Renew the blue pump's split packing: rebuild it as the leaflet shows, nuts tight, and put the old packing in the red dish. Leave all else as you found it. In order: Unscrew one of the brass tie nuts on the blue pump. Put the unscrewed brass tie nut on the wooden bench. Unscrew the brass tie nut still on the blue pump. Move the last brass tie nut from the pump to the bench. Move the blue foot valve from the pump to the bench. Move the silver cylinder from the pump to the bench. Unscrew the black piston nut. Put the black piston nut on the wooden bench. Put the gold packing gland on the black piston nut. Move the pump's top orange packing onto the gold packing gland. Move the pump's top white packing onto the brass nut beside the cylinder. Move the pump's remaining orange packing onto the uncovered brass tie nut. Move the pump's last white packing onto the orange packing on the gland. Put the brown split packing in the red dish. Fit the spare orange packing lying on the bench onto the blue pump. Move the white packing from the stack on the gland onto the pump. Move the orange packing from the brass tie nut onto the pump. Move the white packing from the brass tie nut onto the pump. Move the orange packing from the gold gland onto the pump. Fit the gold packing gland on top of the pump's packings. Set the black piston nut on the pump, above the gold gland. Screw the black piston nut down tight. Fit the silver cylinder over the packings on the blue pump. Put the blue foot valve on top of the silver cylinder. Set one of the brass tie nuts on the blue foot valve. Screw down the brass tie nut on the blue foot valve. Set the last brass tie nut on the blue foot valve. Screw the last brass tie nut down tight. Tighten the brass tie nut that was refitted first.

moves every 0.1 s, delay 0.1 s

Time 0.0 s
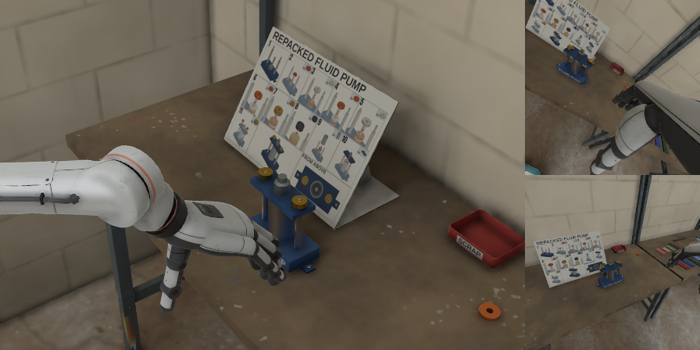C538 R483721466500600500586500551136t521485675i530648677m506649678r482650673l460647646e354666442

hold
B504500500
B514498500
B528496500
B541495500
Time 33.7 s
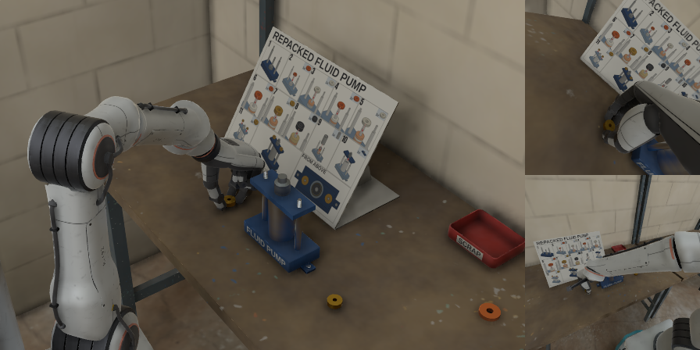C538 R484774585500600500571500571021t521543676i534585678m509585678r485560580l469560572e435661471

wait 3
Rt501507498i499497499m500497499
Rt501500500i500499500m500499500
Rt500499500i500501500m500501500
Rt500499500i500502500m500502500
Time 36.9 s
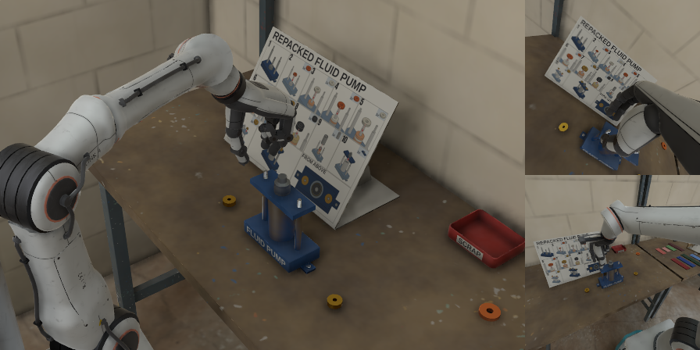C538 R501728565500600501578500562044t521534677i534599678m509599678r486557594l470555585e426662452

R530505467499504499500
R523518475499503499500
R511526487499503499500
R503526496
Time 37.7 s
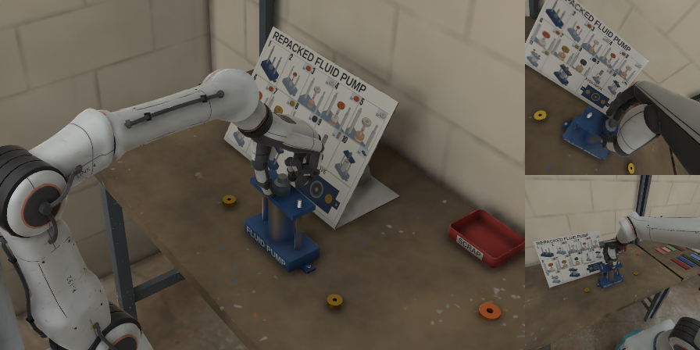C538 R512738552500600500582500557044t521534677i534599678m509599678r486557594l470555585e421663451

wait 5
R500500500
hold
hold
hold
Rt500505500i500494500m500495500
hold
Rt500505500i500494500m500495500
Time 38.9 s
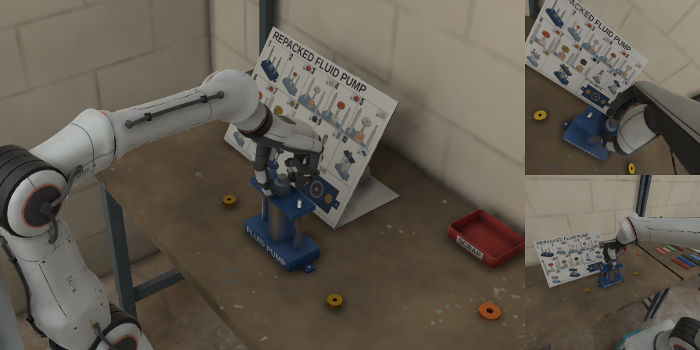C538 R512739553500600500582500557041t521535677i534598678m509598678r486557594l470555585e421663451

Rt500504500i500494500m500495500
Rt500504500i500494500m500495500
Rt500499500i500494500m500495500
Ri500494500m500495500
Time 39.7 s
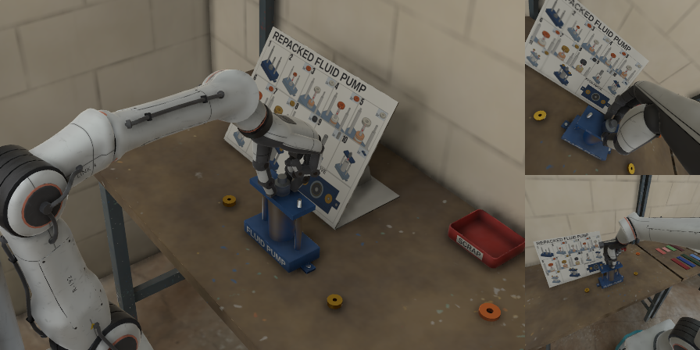C538 R512739553500600500582500557027t521538677i534587679m509585679r486557594l470555585e421663451

R499500499t502521495i498488497m500492496r500500496l501500496
Rr500500496l501501496
Rt501518495r500500496l501501496
R500498499r500500496l501501496
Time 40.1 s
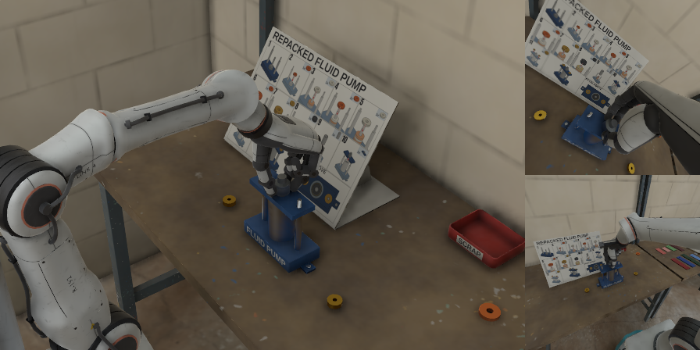C538 R512739553500600500582500557023t521541677i534585679m509585678r486557591l470556582e421663451

R500494500r500500496
R499489500t502519495i498489496m499491496r500501496l500501497
R499483499t502521494i498488495m499490495r499501496l500501497
R500478499t502523493i498486495m499489495r499501496l500501497
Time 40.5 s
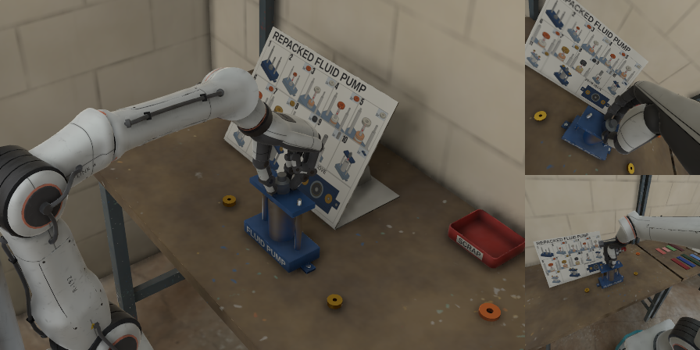C538 R512737553500600500582500557023t521541677i534585679m509585678r487557585l470557577e421663451

R500473499t502525493r499501497l500501497
R492469502r500502498
R479471508r500502498l500501499
R466483514
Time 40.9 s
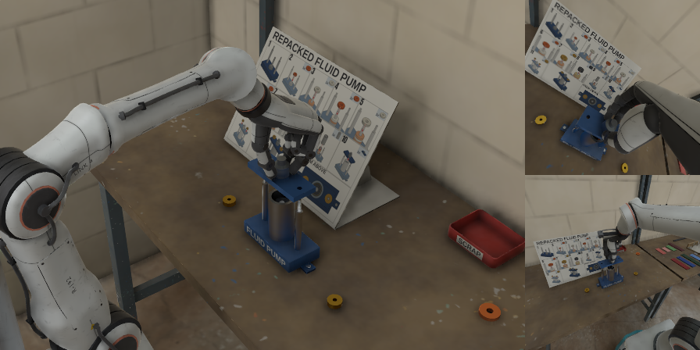C538 R511726553500600500582500557022t521542676i535585678m508584678r486558581l469559573e421663450

R459499518t503524493r499502499
R456511519
R456517519
R459523518
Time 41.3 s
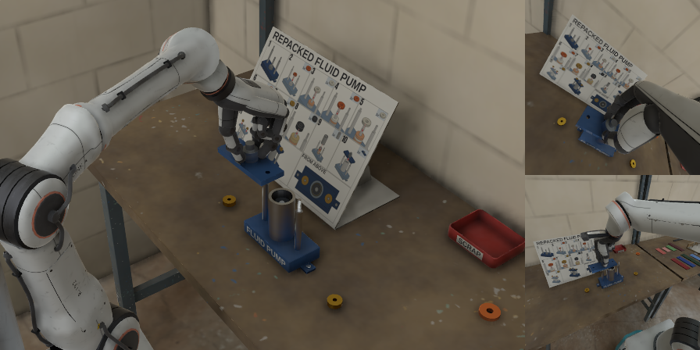C538 R494725561501600500582499557022t521542676i535585678m508584678r485560580l469559572e423664445

R462528516
R465532515
R467535514
R468536513
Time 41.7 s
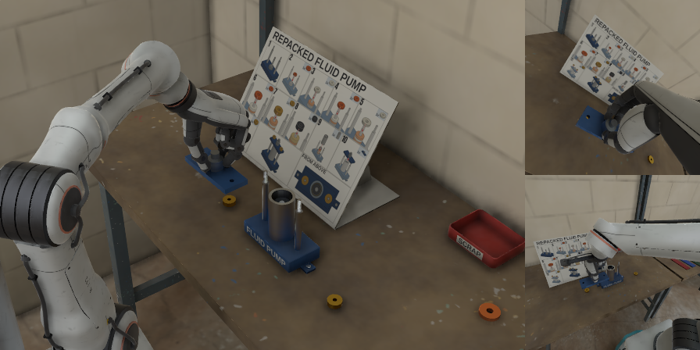C538 R479735568501600500582499557022t521542676i535585678m508584678r485561580l469559572e429663445

R468537513
R471537512
R477539510i496485495r500501499
R485536506
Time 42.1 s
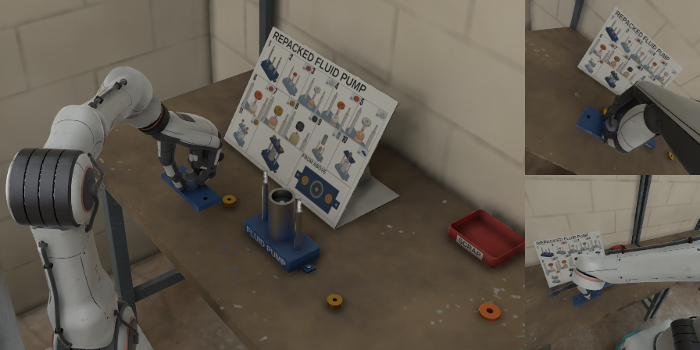C538 R463754575501600500582499557022t521542676i535585678m508584678r485561580l469559572e432662453

R493529502
R498517500
R500506499
hold
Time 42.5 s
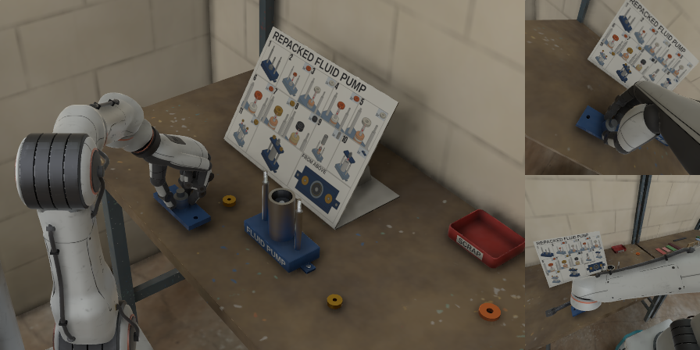C538 R459767577500600500582500557022t521542676i534585679m508584678r486561580l469559572e433661460

R501498499
hold
R501499499
R500501499
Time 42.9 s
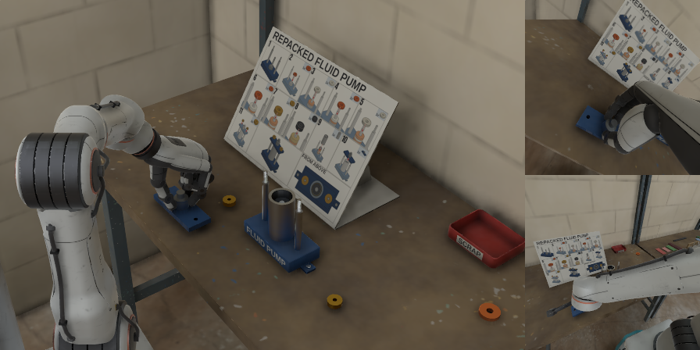C538 R459768577500600500582500557022t521542676i534585679m508584678r486561580l469559572e433661460

R500502499
R500502499
R501502499
R501502499
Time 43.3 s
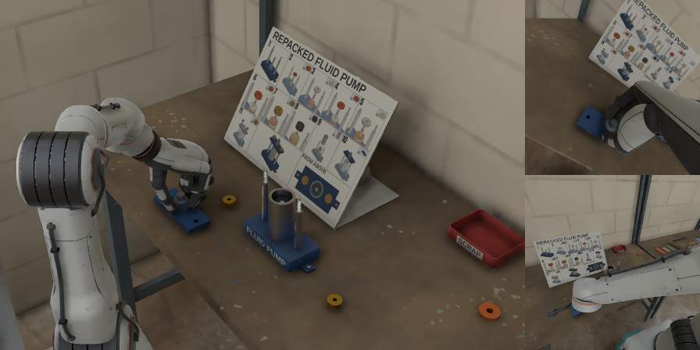C538 R459770577500600500582500557022t521542676i534585679m508584678r486561580l469559572e433661460

R501502499
R500501498
R500502498
R500503499
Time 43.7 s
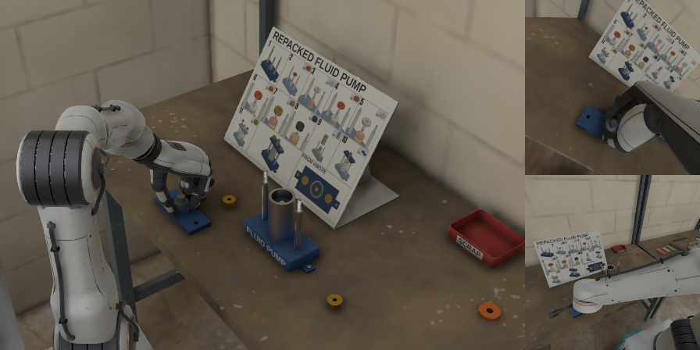C538 R459771577500600500582500557022t521542677i534585679m508584677r486561580l469559572e433661461

R500498499
hold
hold
hold
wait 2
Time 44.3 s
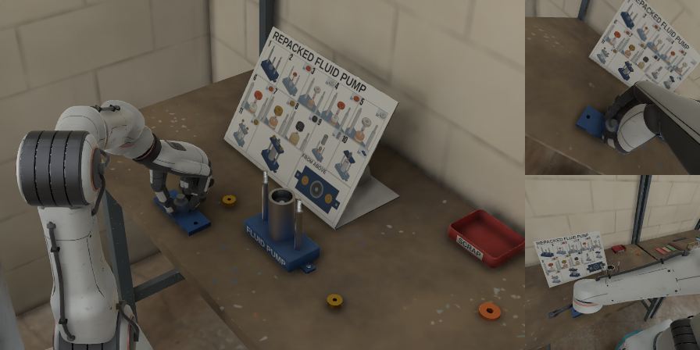C538 R459771577500600500582500557022t521541677i534585679m508584677r486561580l469559572e433661461

R501500499t503518495i498488496m500493497
Rt501506499i499496499m500498499
R501499499t500499500i500501500m500501500
Rt500499500i500501500m500501500
Rt500499500i500502500m500502500
Rt500498500i500502500m500502500
Rt500495500i499507500m500508500r500499502l500499502
Rt500491499i499513499m500513500r500500505l500500504
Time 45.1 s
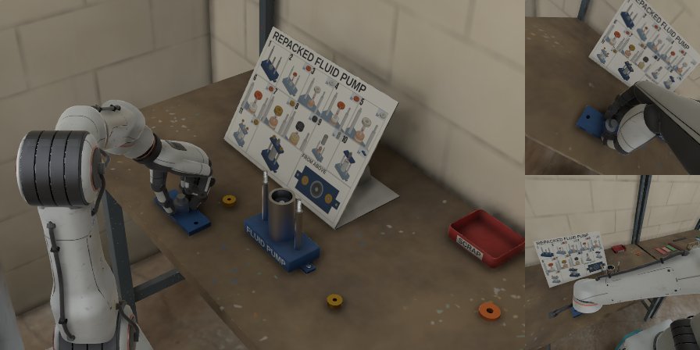C538 R459771577500600500582500557029t521538677i534588679m508587678r486561580l469559572e433661461

Rt500487499i500516499m500516500r500499506l500499505
Rt500486500i500516500m501516500r500499504l501497508
Rt501492500i500510500r500496506
Rt501498500r500497505l501498504
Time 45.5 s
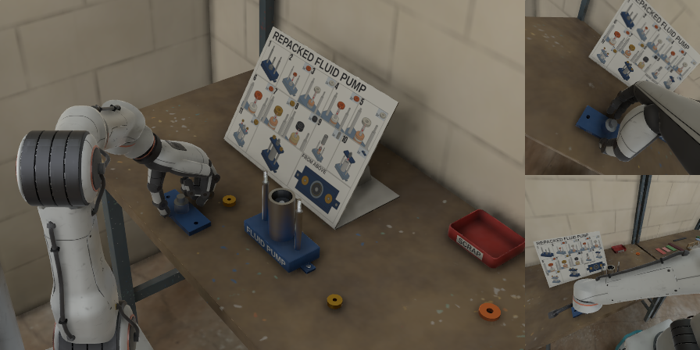C538 R459771577500600500582500557064t521522676i534608678m509608678r486559587l469556580e433661461

Rr500498505l501500502
Rr500500503l501500502
Rr500500503
hold
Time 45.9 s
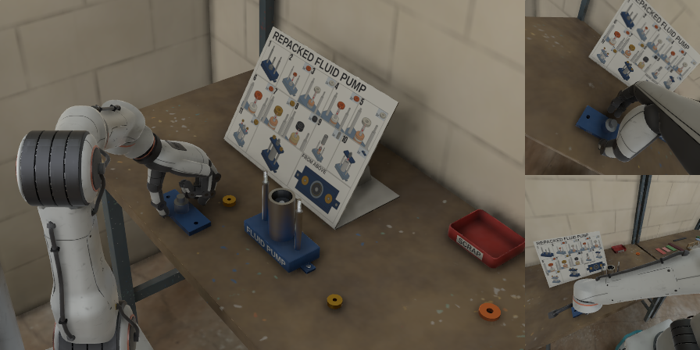C538 R459771577500600500582500557067t522522676i534610678m509610678r486557593l470556584e433661461

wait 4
R500498499
R500487499
R501473499
R506461496
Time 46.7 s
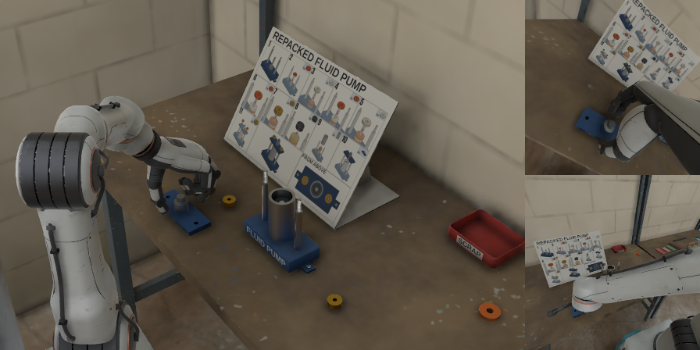C538 R459767577500600500582500557067t522522676i534610678m509610678r486556594l470556584e433661460

R513456493
R523457489
R531461486
R536464484
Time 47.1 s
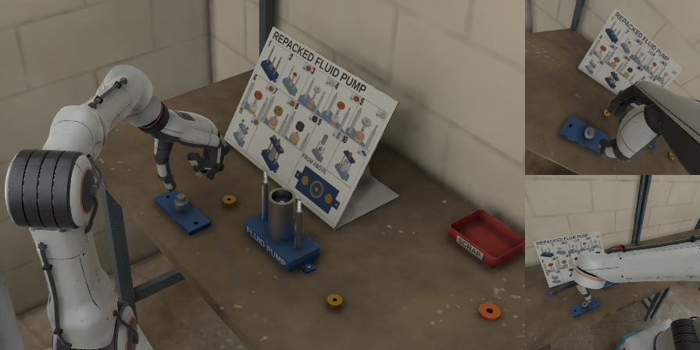C538 R464751575500600500582500557067t522522676i534610678m509610678r486556594l470556584e432662451

R537467483
R539468482
R541471482
R543482481
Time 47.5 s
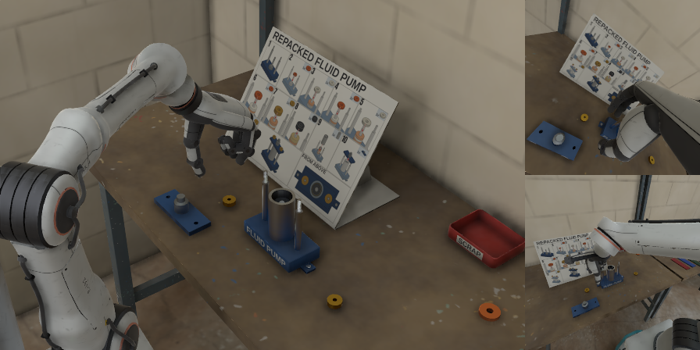C538 R480736567499600500582500557067t522522676i534610678m509610678r486556594l470556584e427663445

R547492479
R548498478
R546503479
R538515483
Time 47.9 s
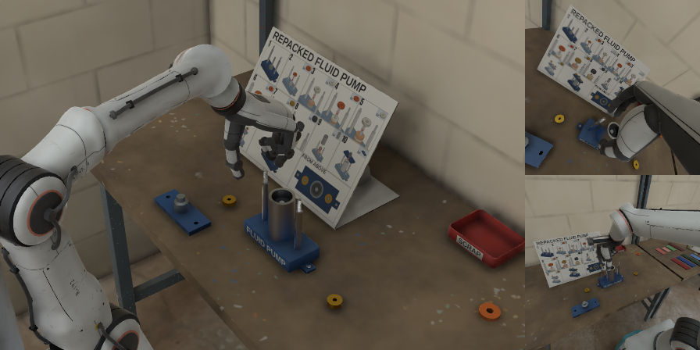C538 R500731558499600500582501558067t522522676i534610678m509610678r486556594l470556584e422663447

R525528489
R512534494
R503531498
R500522499
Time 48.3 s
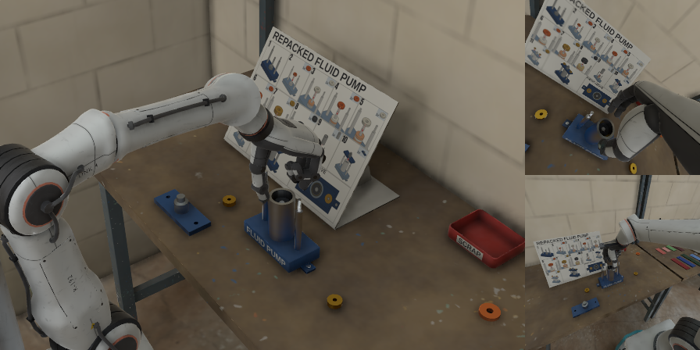C538 R512741553499600500582501557067t522522676i534610678m509610678r486557594l470556584e422663452

R499514500
R499507500
hold
R500500499
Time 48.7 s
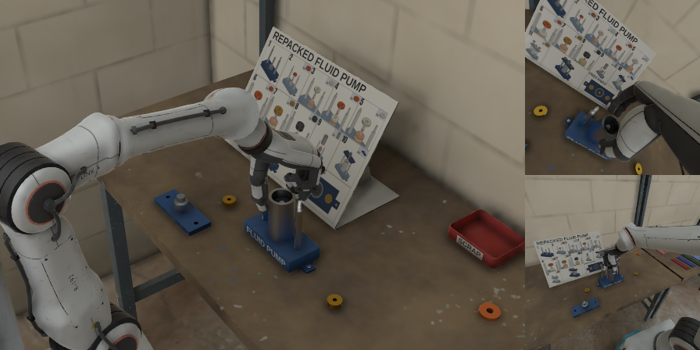C538 R512748553500600500582500557067t522522676i534610678m509610678r486557594l470556584e422662452

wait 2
Rt500505500i500495500m500495500
hold
Ri500495500m500495500
Rt500503500i500495500m500495500
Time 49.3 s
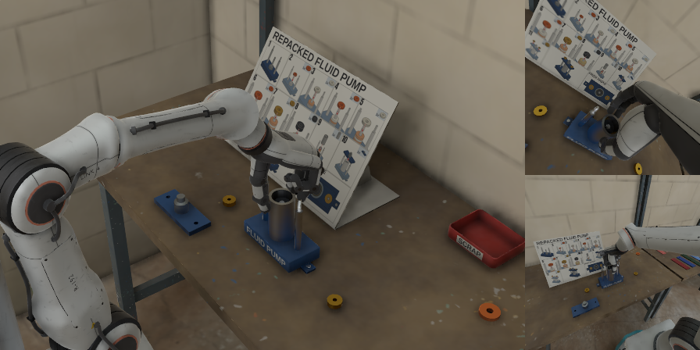C538 R512748553500600500582500557059t522526676i534606678m509606678r486557594l470556584e422662452

Rt500503500i500495500m500495500
Rt499503500i500495500m500495500
Rt499504500i500495500m500495500
Rt500499500i500495500m500495500
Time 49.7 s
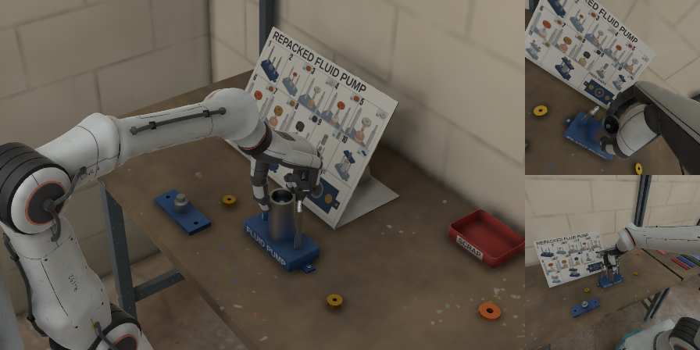C538 R512748553500600500582500557050t522529676i534600678m509600678r486557594l470556584e422662452

Rt500503500i500498500m500499500
Rt501513498i499495499m500495498r500501497l500500497
Rt502524495i499491497m499491496r500500496l501500496
Rt502526494i499489497m499490496r500500496l501501496
R500497499t502526494i498488497m499488496r500500496l501501496
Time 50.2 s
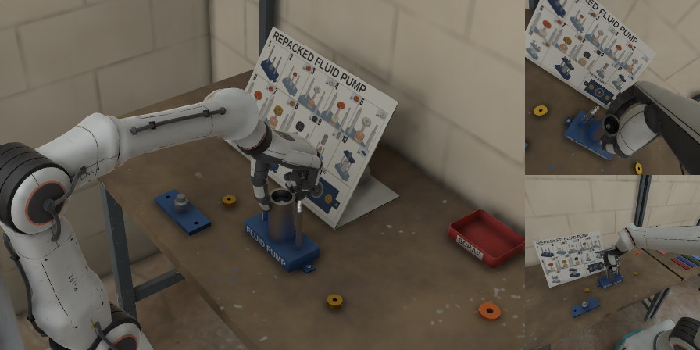C538 R512748553500600500582500557046t522530676i534597678m509598677r486557591l470556582e422662452

R500494499r500500496
R501489500r500501496l501501497
R501483500i499487497r500501496l500501497
R500477499
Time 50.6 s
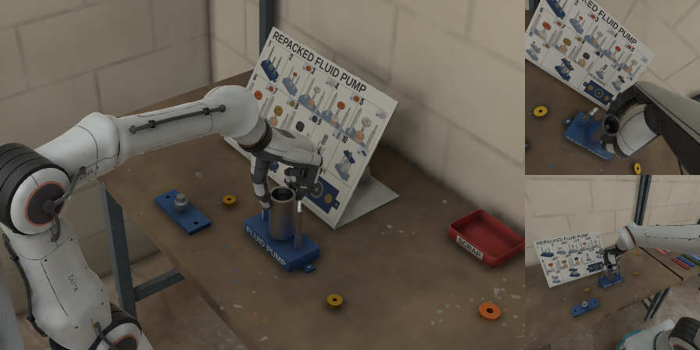C538 R512746553500600500582500557045t522531676i533598678m508598677r486557586l470557577e422663452

R500470499t501525494r500501496l500501497
R500462499
R500455499
R498451502r499502498l500501498
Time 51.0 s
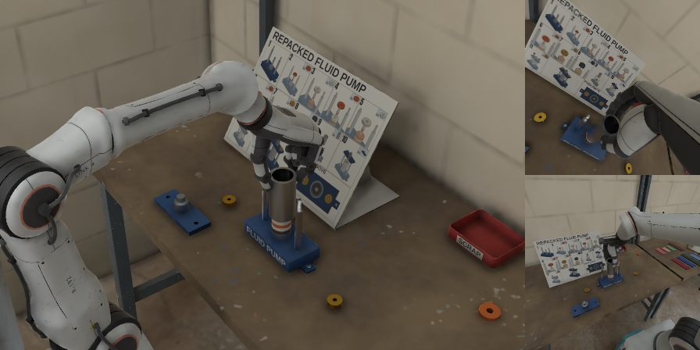C538 R512732553500600500582500557045t521531676i534597678m508598677r486558581l469558574e421663451

R495450506
R489459515
R480473528r500502499
R473487537
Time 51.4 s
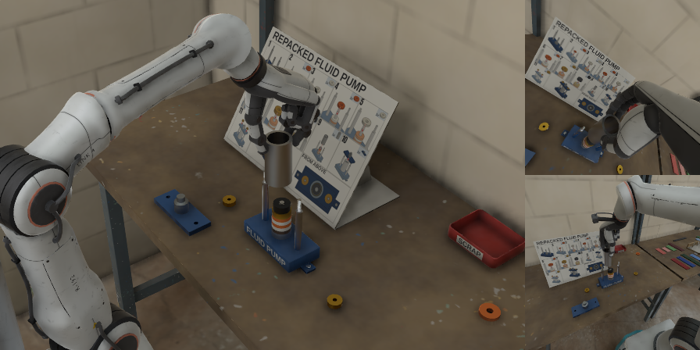C538 R509713558500600500582500557045t521531676i534597678m508598677r486560580l469559572e423663451

R471497540
R472506539500500500500
R473515537
R475522535
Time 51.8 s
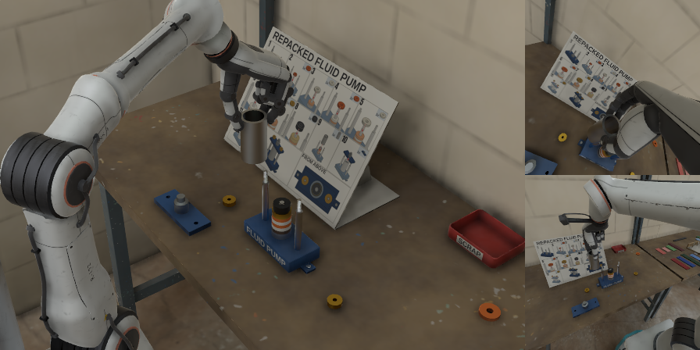C538 R497715575501600499582500557045t521531676i534597678m508598678r486561579l469559572e430661458

R476527532
R478529530
R478530530
R479530529
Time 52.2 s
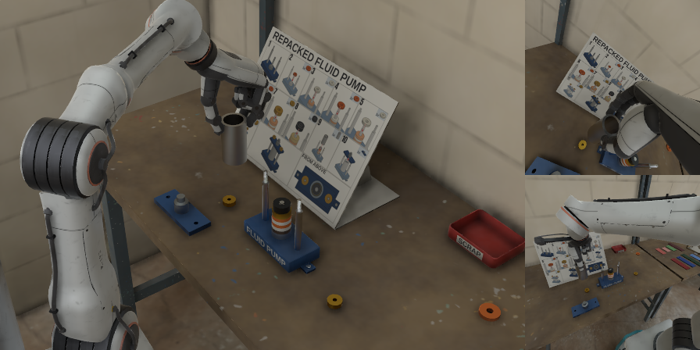C538 R486727591501600499582500557045t521531676i534597678m508598678r486561579l469559572e434661467

R479531529
R481533526
R484535521
R489532514
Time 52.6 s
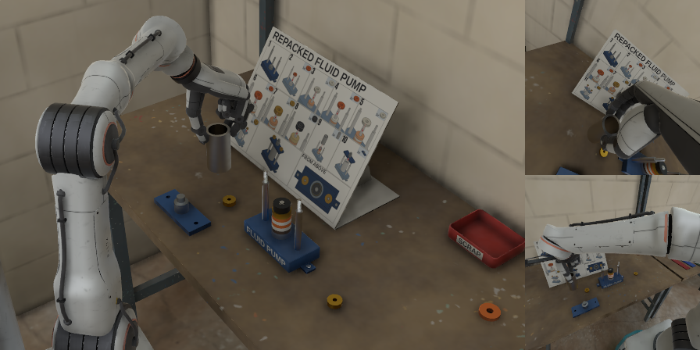C538 R477743604501600499582500557045t521531676i534597678m508598678r486561579l469559572e436662479

R495526506
R499517500
hold
R501498498
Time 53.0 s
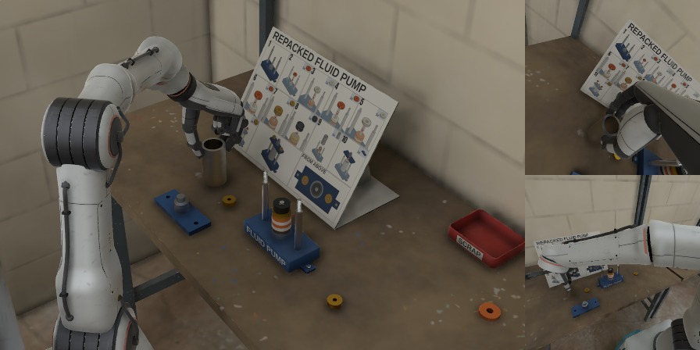C538 R475754607500600499582500557045t521531676i534597678m508598678r486561579l469559572e436663485

hold
hold
R500498499
hold
R500499499
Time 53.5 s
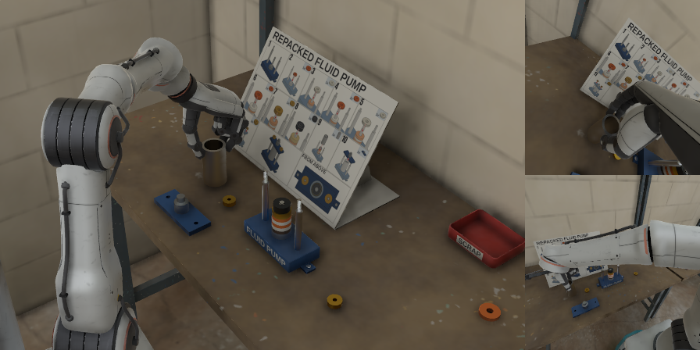C538 R475754607500600500582500557045t521531676i534597678m508598678r486561579l469559572e436663484

R500500499
R500501499
R500500499
R500501498
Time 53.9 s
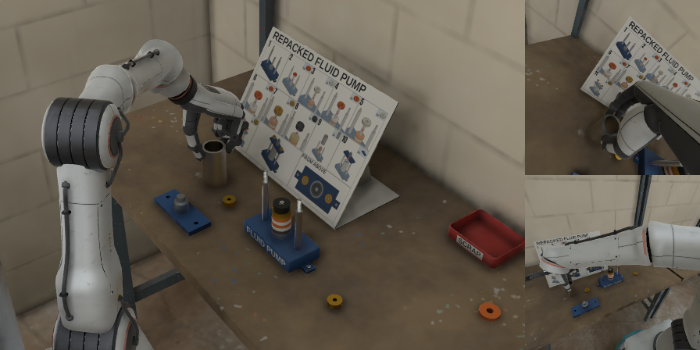C538 R475755607500600500582500557045t521531676i534597678m508598678r486561579l469559572e436663485

R500502499t503525494m500488496
R500497499
hold
hold
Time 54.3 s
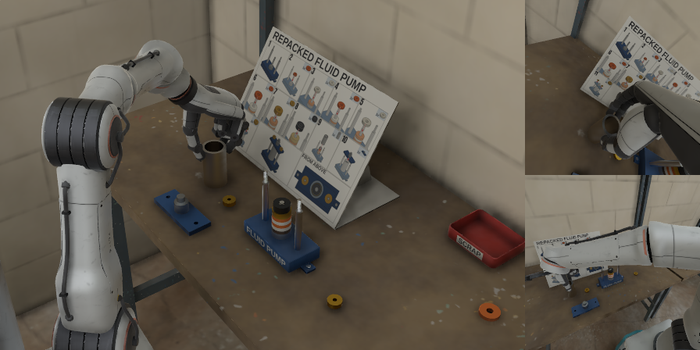C538 R476755607500600500582500557045t520531676i534597678m509598678r486561579l469559572e436663485

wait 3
R500500499t503520496i498490498m500490497
R500499499t501508499i499496499m500496499
Rt500499500i500501500m500501500
Rt500499500m500501500
hold
hold
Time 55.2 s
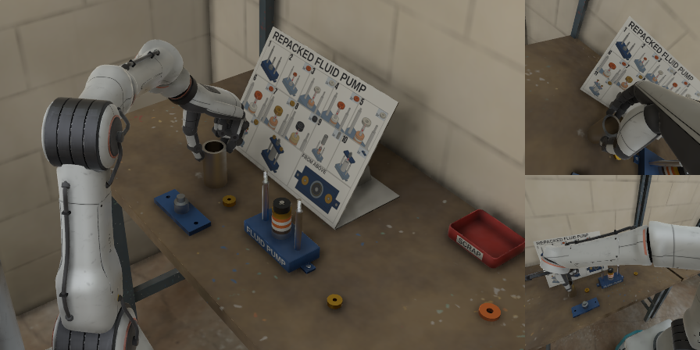C538 R476755607500600500582500557049t521529676i534599678m509599678r486561579l469559572e436663485

hold
hold
R500498499
R500489498t500501500
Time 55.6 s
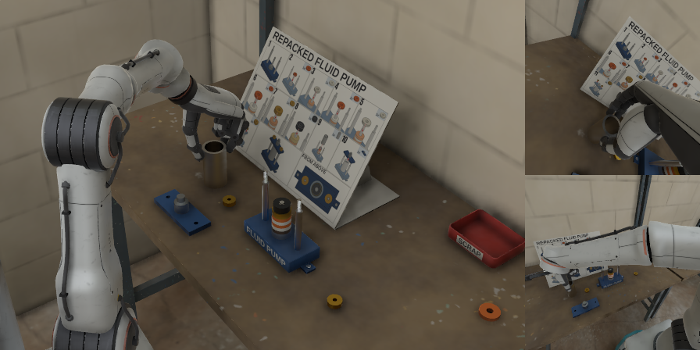C538 R475755607500600500582500557049t521529676i534599678m509600678r486561579l469559572e436663485

R501476497t500502500
R507467488500499500500m500498499
R515466477500498500500i500502500m500501500r500499502l500499502
R522472467500498500500t500501500r500498506l500499504
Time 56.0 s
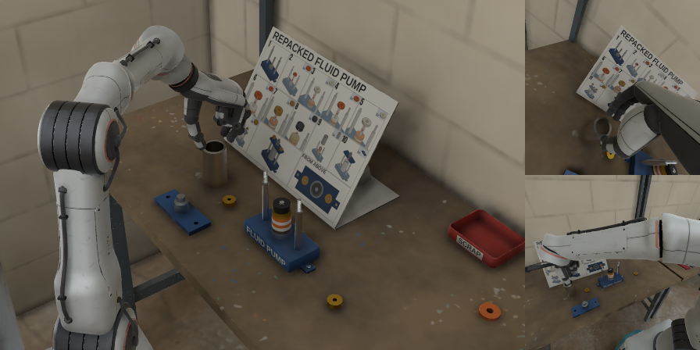C538 R477747605500600500582500557047t521530676i534598678m509599678r486561579l469559572e436662481

R527480461500498500500t500501500i500502500r501495507l500497508
R528485460m500501500r500498508l500498505
R528486460499498500500l501500502
R528486459499498500500r499501505l501500502
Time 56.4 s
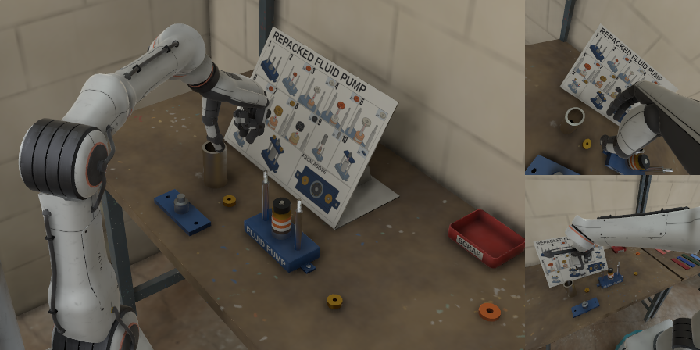C538 R487737589500600501580499560048t521531676i534601678m509600678r487557587l469556579e434661466

R529487458499499500500
R529490458500498500500r500500503l500500502
R530494458l500500502
R530498458499499499500l500500502
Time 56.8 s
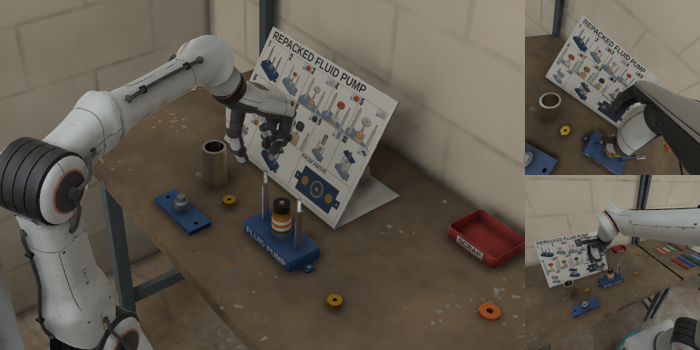C538 R501731569499600501578500563048t521531676i534601678m509601678r486558593l469557581e428662455

R528504460499498499500l501500502
R520519471
R512533483499499499500l501499501
R505536493l500499501
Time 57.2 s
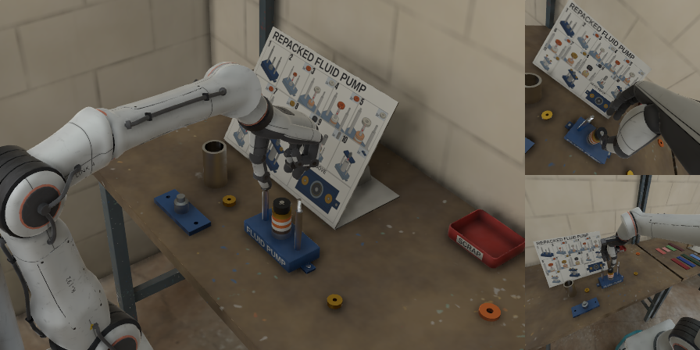C538 R511735554500600501576500565048t521531676i534601678m509601678r486558593l470557583e421663451

R501531497l500499501
R500521499
R500513500500500500500
R500507500
